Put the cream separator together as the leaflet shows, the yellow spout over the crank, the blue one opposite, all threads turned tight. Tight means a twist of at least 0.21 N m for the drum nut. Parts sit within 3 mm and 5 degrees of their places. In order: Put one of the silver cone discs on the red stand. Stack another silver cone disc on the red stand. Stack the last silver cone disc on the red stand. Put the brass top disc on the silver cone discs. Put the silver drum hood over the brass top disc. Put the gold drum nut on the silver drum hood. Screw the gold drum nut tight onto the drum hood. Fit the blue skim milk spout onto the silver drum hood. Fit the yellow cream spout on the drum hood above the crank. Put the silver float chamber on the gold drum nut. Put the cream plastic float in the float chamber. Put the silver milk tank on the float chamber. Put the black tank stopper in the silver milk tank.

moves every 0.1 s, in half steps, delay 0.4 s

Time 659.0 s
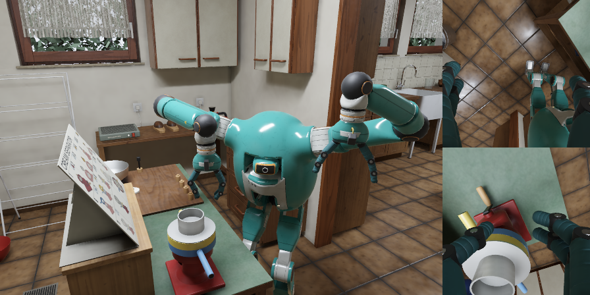C519 R482618474500600499600500501043t500466646i512526647m488526647e443554533 L584584438500600501407500537126t500575645i512426647m488426647e642559468

R416532592501502502500t500503499i500499499m500498499
R418530590t500509498i500496499m500495499
R416532592503502500500t500501501i500502501m500503501
R416530592t500501500i500499500m500499500
R416532592500502500500t500497501i500502501m500503501
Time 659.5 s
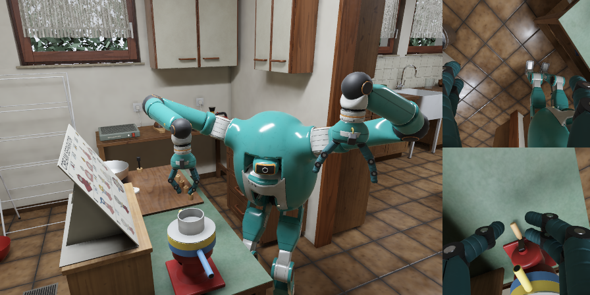C519 R460626499500600499600500499021t500478645i512517646m488516646e425558561 L584584438500600500407500537126t500575645i512426647m488426647e642559468

R418532590500504500500
R418530590t500499501
R416530592
R416532592501502502500e530524595
R416532592e533524585
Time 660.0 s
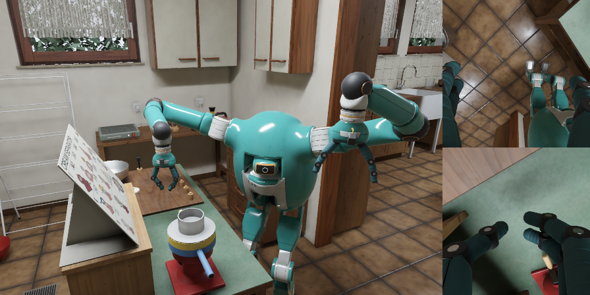C519 R437635524500600500600500497019t500481645i512517646m488517646e419567593 L584584438500600500407500537126t500575645i512426647m488426647e642559468

R418530590500502500500
R416530592
R416532592501502502500
R419530589e526510538
R423528584e521512532
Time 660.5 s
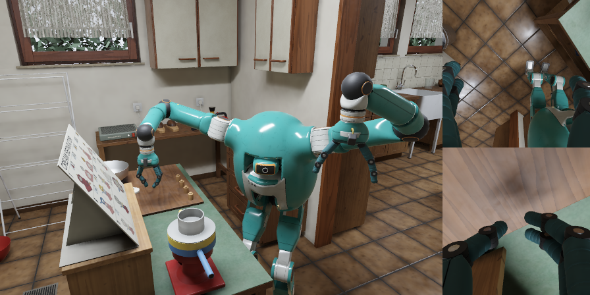C519 R415643550501600500600499495020t500480646i512518646m488518647e426573620 L584584438500600500407500537126t500575645i512426647m488426647e642560468

R433524571e515506521
R447520559500502503500e508504511
R462514543
R474510529
R486506515
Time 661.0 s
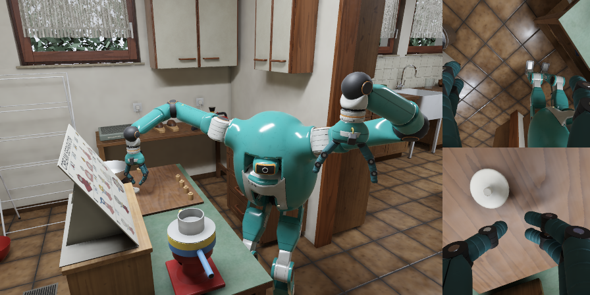C519 R394651574501600500600499494020t500480646i512518646m488518647e434576633 L584584438500600500407500537126t500575645i512426647m488426647e642559468

hold
hold
hold
hold
R500508493
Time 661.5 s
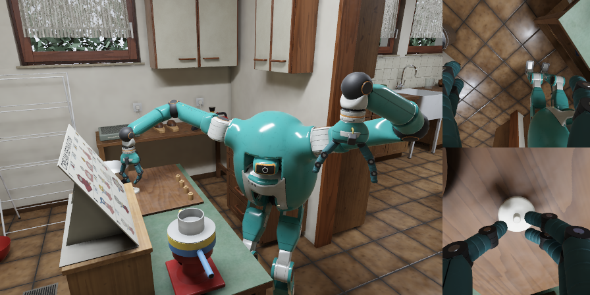C519 R386654583500600500600500493020t500480646i512518646m488518647e436576634 L584584438500600500407500537126t500575645i512426647m488426647e642559468

R499518486
R499528486
R500534490502500499500
R501532494
R500524497
R500512500
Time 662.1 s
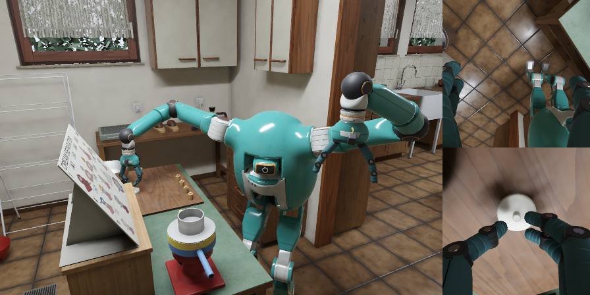C519 R386658581500600500600500493020t500480646i512518646m488518647e434576632 L584584438500600500407500537126t500575645i512426647m488426647e642559468

hold
hold
Rt500505500i500496500m500495500
hold
Rt500505500i500496500m500495500
